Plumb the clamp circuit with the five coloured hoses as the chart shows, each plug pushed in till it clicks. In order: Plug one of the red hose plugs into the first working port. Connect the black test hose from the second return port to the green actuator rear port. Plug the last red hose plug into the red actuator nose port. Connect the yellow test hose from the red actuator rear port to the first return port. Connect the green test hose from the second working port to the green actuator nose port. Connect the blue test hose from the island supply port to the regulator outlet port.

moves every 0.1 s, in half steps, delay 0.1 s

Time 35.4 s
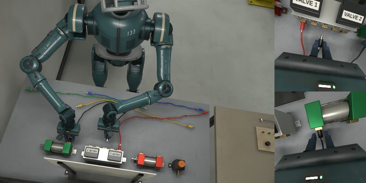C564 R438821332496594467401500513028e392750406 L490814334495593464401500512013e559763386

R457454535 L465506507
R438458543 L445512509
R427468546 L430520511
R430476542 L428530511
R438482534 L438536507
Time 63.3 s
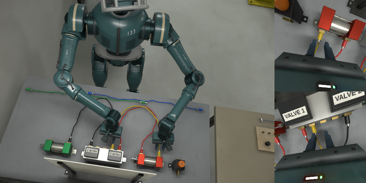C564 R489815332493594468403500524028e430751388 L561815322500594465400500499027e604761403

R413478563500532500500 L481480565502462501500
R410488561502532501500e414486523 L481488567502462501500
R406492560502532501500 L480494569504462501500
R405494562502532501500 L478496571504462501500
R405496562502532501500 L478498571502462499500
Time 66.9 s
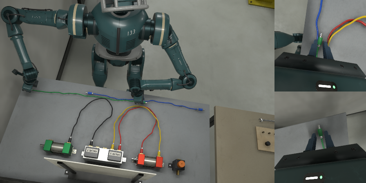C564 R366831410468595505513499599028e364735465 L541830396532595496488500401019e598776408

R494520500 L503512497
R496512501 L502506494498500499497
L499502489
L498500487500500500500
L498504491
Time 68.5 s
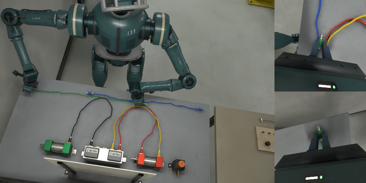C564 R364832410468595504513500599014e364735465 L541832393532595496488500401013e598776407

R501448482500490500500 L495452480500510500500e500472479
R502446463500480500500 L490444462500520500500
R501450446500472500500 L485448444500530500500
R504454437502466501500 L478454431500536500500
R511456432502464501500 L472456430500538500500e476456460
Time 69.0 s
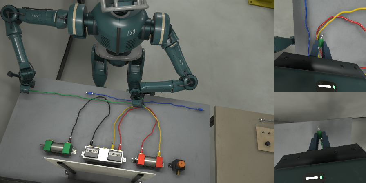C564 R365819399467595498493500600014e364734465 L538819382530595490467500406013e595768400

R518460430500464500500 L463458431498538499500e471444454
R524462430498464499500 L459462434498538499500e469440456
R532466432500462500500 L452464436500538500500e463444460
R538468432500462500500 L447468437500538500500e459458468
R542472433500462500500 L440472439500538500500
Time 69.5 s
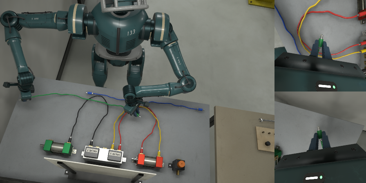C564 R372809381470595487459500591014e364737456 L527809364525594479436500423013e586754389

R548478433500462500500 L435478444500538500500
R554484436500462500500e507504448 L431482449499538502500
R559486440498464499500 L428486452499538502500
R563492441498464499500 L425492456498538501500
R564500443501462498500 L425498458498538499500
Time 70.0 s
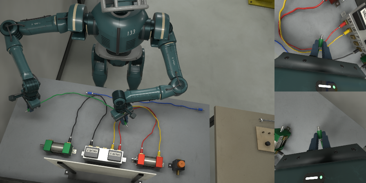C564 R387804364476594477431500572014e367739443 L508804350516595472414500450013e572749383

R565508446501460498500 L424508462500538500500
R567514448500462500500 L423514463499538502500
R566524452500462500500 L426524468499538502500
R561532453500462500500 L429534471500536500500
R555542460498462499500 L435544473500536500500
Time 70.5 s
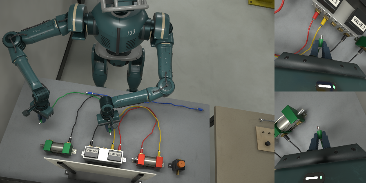C564 R404809351486595471410500543014e372743429 L488809341506595468402501482013e555750382

R548552464498464499500 L445552476498536501500
R535554471500466500500 L458556480498534501500
R525554478500470500500e518514474 L471556484499530502500
R515542485500478500500 L482544489499520502500
R507524491500486500500 L493528496500512500500
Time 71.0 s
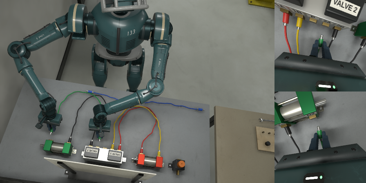C564 R413822343495595468401500515014e377747421 L478822335497594467400500510013e546756384

R503512497 L496514499500506500500
hold
hold
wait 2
L502500501
hold
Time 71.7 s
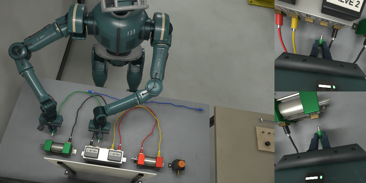C564 R414824343496595468401500513014e378748421 L478824335496594467401500512013e546757385

L502500501
hold
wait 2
R499500496 L499498496504500499500
R501500490 L499496489506500500500
R502498484 L499494481509500498500
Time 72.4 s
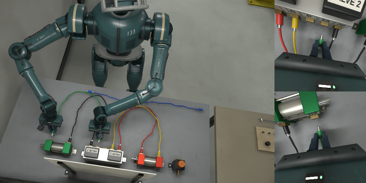C564 R413824342496595468401500513014e378748420 L478824334496595469401500512013e545756385

R503498482 L500496479509500498500
R501498482 L498496479509500498500
R499500481 L498496479506500500500
R497500480 L497496480
R499500481 L497498480
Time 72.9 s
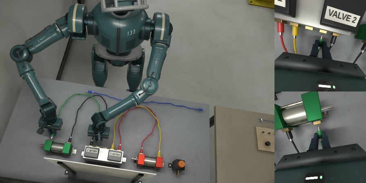C564 R414824337496595468401500513014e381749417 L477823329497597476401500512013e538755386

R497500480 L497500480
R497500474 L497502474
R496500470 L496502470
R496500470 L495502467
R497502468 L495502465
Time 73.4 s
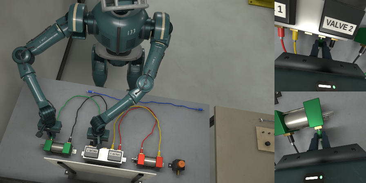C564 R413824335496595470401499513014e383750414 L477823327498598479401500512013e531755388

R496502470
R497502482 L497500474
R499502489 L497500482
R499502496 L499500489
R499502502 L499500496
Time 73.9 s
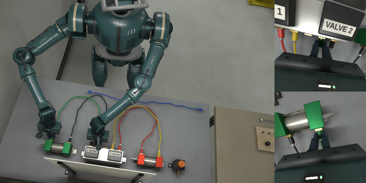C564 R413824334495595469401500513014e383750415 L477823326498598478401500512013e533755387

R501502502 L499500496
L499500496
hold
hold
L498500491
L498500487500502500500
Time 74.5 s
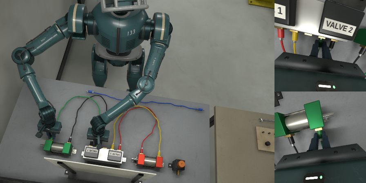C564 R413824334495594467401500513014e382750415 L477823326497597477401500512013e534755386

L498500479502502501500
L496500472502500501500
L496500470
L496498472496500501500
hold
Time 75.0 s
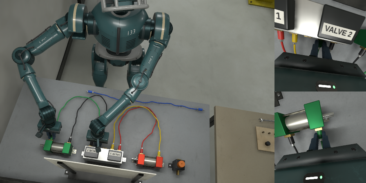C564 R413824334495594467401500513014e382750415 L477823325498599483401500512013e523753390

hold
L497498480
L499498489
L499498498
L499498504
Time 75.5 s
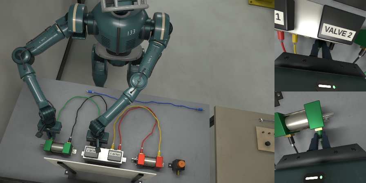C564 R413824334495594467401500513014e382750415 L477823325498598482401500512013e529754388

hold
L499496504
hold
hold
L499498502
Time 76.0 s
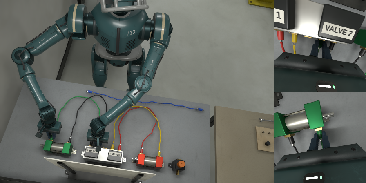C564 R413824334496594467401500513014e382749415 L477823325497598479401500513013e531754387

hold
hold
hold
L500500500
hold
hold
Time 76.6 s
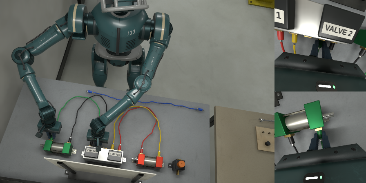C564 R413824334496594467401500513014e382749415 L477823325497598480401500513013e530754388

hold
R501500502501500498514 L500500500500500500514
hold
hold
hold
hold
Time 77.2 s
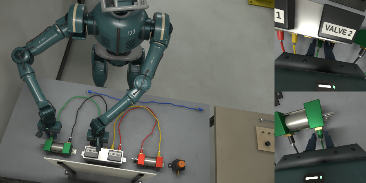C564 R413824334496594467401501513028e382750416 L477823325497598479401500513027e530754388

R499494502 L501492502
R499486504 L502482507
R501474513500506500500 L511470513500494500500
R502462521500512500500 L523458523500488500500
R504458530499522502500 L545454532498478499500
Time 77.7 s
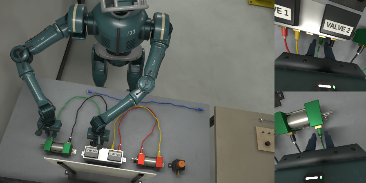C564 R413819337495595468401501517028e380747418 L479817328498598479400500508027e539752385

R506462537500530500500 L567460542498470499500
R506470545502536501500 L584474547498464501500
R507478550502538501500 L591482551498460501500
R507486554500540500500 L593490552498460499500
R509490557500540500500 L595494552499460498500
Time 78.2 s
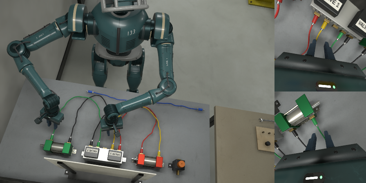C564 R415811349485595471412500548028e377745422 L500810340505597477403499476027e566750383

R508494559500540500500 L597498553499460498500
R511498557501538498500 L597502553499460498500
R508500559501538498500 L596504550499460498500
R508502559502540501500e496498505 L596504550499460498500
R508504559502540501500 L597504553499460498500
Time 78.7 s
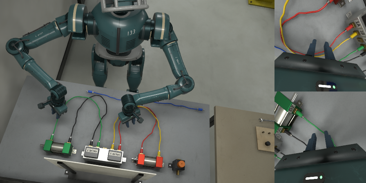C564 R417811365476595479435500576028e375745425 L526810354515596478418500443027e589751390

R511504557500538500500 L598506551499462498500
R508508559501538498500 L596508550499462498500
R508510559501540498500 L595510552499460496500
R508512559502540501500 L595512552499460496500
R508514559502538501500 L598512551499460496500
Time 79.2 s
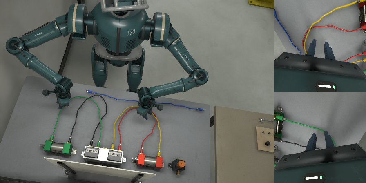C564 R419813381470595489466500594028e374747427 L551812368524595483443500418027e608752403

R507520556500538500500 L598512551499462496500
R504524553500538500500 L594514550499462496500e558482565
R501526546501536498500 L594518550499462496500
R500526537501532498500 L594520550499460496500
R500522523500522500500 L586524548499464498500
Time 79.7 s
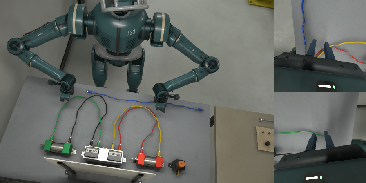C564 R420819394469595499499500600028e373751430 L577816382532594492476500403027e623748421

R499514512500512500500 L576526538501468498500
L559524527501476496500
L537518517501484498500
L516510509500492500500
hold
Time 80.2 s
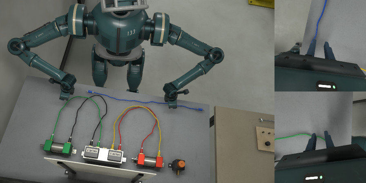C564 R420821395469595501504500600028e373751431 L590821389534594498495500400027e628746432

L502500501
L500500500
hold
B500502500
B499506498
B497511496
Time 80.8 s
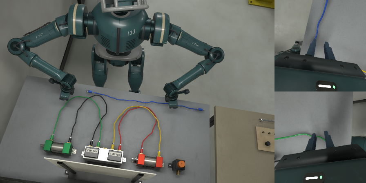C564 R421821395469595501504500600028e374751431 L591821389535594498495500400027e629746432

B496517495
B495523494
B494528492
B493531491
B492533490
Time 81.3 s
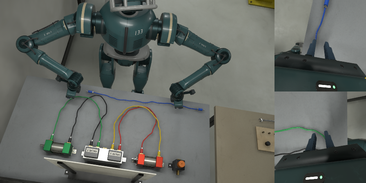C564 R432821400469595502507500600028e386751437 L601821389534594497493500400027e641746431

B492535490
B492536489
B492537489
B492535489
B492534490
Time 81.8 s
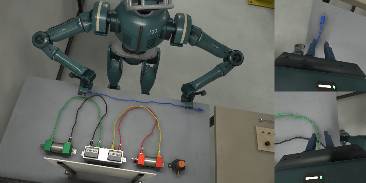C564 R448821406469595503511500599028e404751445 L617821388534594496489500401027e658746428

B493531491
B494527492
B495522494
B496517495
B497512497
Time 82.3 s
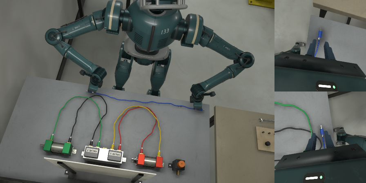C564 R460821410469595504514500599028e417751450 L629821387534594495486500401027e671746427

hold
hold
hold
hold
hold
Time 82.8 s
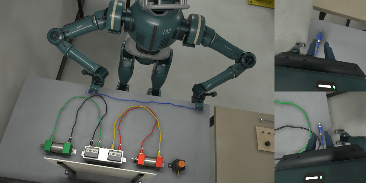C564 R461821410470595504514500599028e418751450 L630821387534594495486500401027e672746426

hold
hold
R500502500 L500502500
R498512499500502500500 L504512499
R496526501499504502500 L510524501499498502500
R491540502501504502500 L515536500499496502500
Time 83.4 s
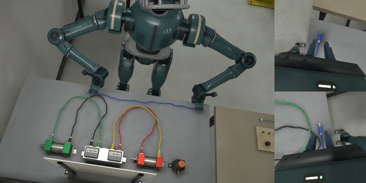C564 R461823410469595504515500599028e418752450 L631824387534594495486500401027e672746427

R491548502501504502500 L518544501499496502500
R491542502501504502500 L515540500
R491532502 L513530499
R494522500 L506520500
R496514501 L504514499
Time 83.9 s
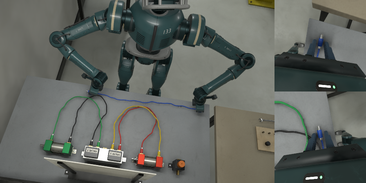C564 R459833410468594506518500598028e420756450 L634833387533594496488500401027e672748427

R498506501
L502504501502498501500
hold
R498504501500500500473 L502502501500500500473
hold
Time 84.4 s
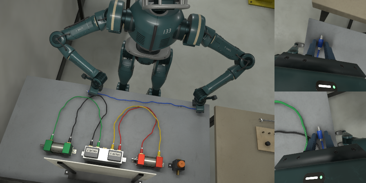C564 R459833410468595506518500598026e419756450 L634833387532595496488500401027e672749427

hold
hold
hold
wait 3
R498494499 L501492498
R499482498 L499480496
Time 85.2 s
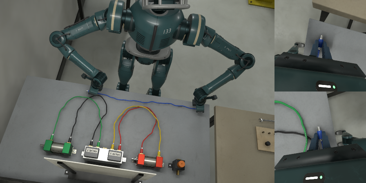C564 R458833411468595506518500598014e419756450 L635833387532594496488500401013e672748428

R499464489500496500500 L499464489500504500500
R500452479500490500500 L495452480500512500500
R497450460500480500500 L492450462501522498500
R498454443500470500500 L488454447501530498500
R499458431500464500500 L485458435500534500500
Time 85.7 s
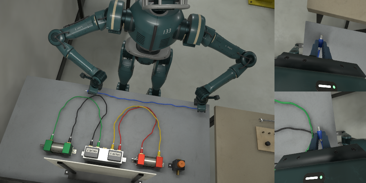C564 R458823404468595502507500600014e419752448 L633823381532594492477500403013e672746427

R500460427500462500500e509482467 L482462430500536500500
R504464426500462500500e512482464 L478464431500538500500
R509464426500462500500 L476464431500540500500
R513466425500460500500 L474466432500538500500
R516468423500460500500 L469468433500538500500e479494465
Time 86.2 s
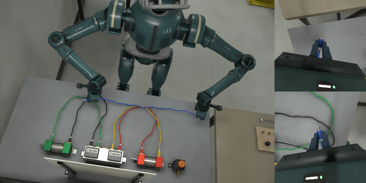C564 R459813385469595491472500596014e422748439 L628813363528594482445500417013e668745419

R521472425498462499500 L465472434500538500500e476492462
R525474426498462499500 L462474437500538500500
R529478427500460500500 L457478438498538501500
R535482427500462500500 L455482439498536501500
R539488428500462500500 L453488441500536500500
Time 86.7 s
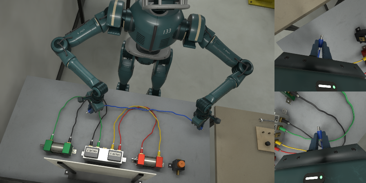C564 R466806365474595481439500580014e429747428 L618806346520594473420500441013e661745409

R543494429498460499500 L449494444500536500500
R546502434498462499500 L446502447500536500500
R550508435500462500500 L445510451500536500500
R549522439500462500500 L447522454500536500500
R547532445500460500500 L449534458500536500500
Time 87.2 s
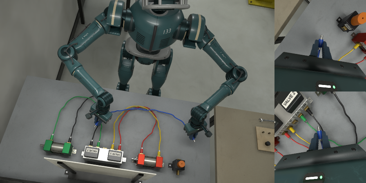C564 R478806347483595473416500554014e440748417 L604806331510595469405501470013e650747399

R540544453498460499500 L454546464498536499500
R535552458498462499500 L461552468498538501500
R526558466500466500500 L470556475499536502500
R517558476500470500500 L481556480500530500500
R508544486500478500500 L487544486500522500500
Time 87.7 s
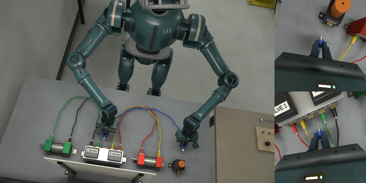C564 R488818335493595469402500522014e449754412 L594819322499595467400500503013e642753395

R504528493500486500500 L494528492500514500500
R503512497498492499500 L499512498500508500500
hold
hold
hold
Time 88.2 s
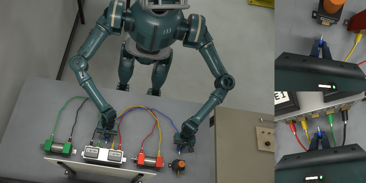C564 R489824333496594467401500512014e450755412 L593824321496595468401500513013e641754395

R500500494 L498500493
R499500489 L498500487
R499500483 L495498480
R497500480 L496498478
R498498479 L496498476
